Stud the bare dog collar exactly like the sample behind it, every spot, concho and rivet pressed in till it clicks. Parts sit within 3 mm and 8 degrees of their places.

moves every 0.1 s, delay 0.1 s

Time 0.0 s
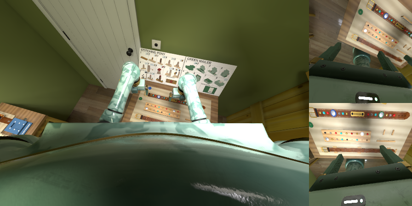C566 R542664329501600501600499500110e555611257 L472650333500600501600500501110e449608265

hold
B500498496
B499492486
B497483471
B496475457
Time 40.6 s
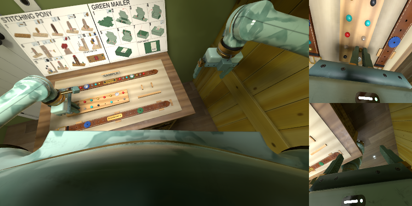C566 R561597326500600500600500500110e621541287 L397631298500600500528501404012e368565232

L498489483e497490484
L498493468e503498465
L497498455e512507449
L495503452
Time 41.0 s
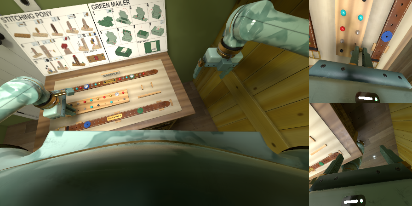C566 R561597326500600500600500500110e621541286 L397627288500600501528501404012e370564218

L496506456
L497505473
hold
hold
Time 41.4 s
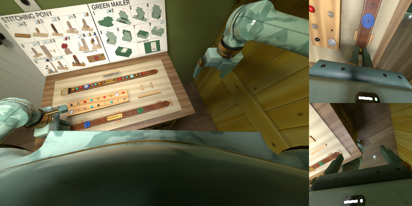C566 R561597326500600500600500500110e621541287 L395629274500600501528501404012e376566204

hold
L501506501
L501512501
L500512501
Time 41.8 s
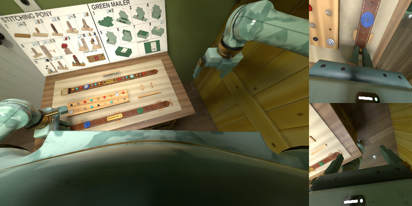C566 R561597326500600500600500500110e621541287 L396631274500600500528500404012e376567205

L500509500
L501508500
L501508500
L500507500
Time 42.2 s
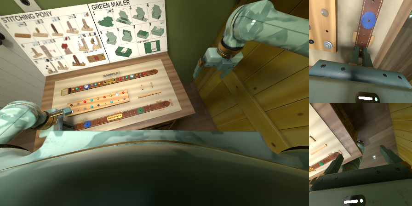C566 R561597326500600500600500500110e621541287 L396634275500600500528500404012e376568206

L500509500
L500509500
hold
hold
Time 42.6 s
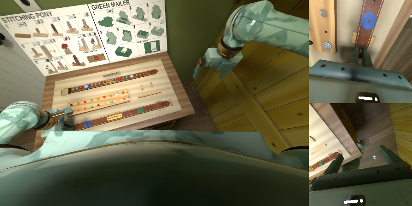C566 R561597326500600500600500500110e621541287 L396635275499600501528501404012e376568206

L500504500
L500501500499499499510e502504499
L500500500e502503499
L500500500500500500500e501501499
hold
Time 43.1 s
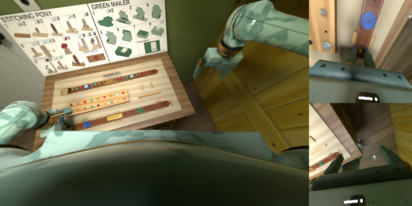C566 R561597326500600500600500500110e621541287 L396635275500600500528500404021e377569205

L500499500
L500494500
L500490500
L500492499
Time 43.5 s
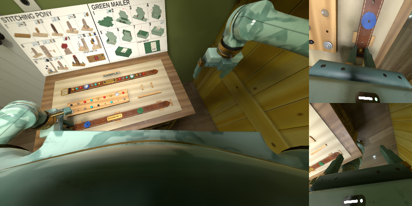C566 R561597326500600500600500500110e621541287 L396633275500600500528500404022e377568205

L500497499
hold
L500500500500500500478
hold
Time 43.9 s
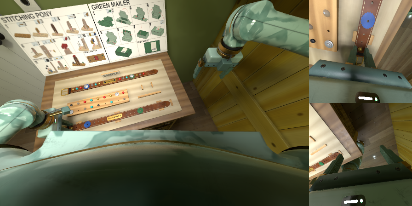C566 R561597326500600500600500500110e621541287 L396632274500600500528500404016e376567205

hold
hold
L500500500
L500504500
L500508500
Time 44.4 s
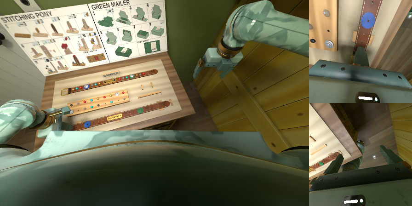C566 R561597326500600500600500500110e621541287 L396632275500600500528500404000e376568205

L500510499
L500513499
L500513499
hold
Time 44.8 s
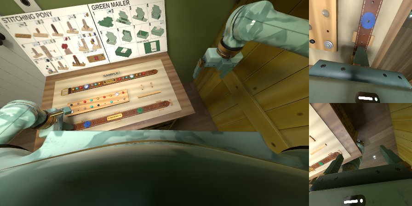C566 R561597326500600500600500500110e621542287 L395633275499600500528501404000e376568206

hold
L500504500
L500497501
L503490508
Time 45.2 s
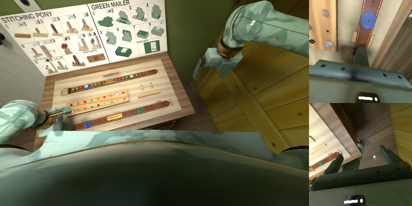C566 R561597326500600500600500500110e621541287 L396633275500600500528500404000e376567206

L508486516501500500522
L513489527
L516494536500500499500e482491550
L516497539e484487555
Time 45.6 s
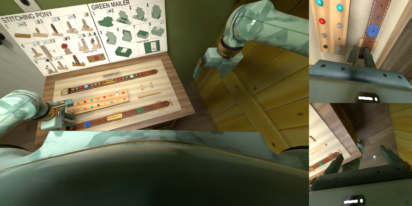C566 R561596326500600500600500500110e621541287 L401629285500600500528500404022e369563220

L515497538e491492551
L514497537e505517539
L518499541e517539536
L520501543e522540538
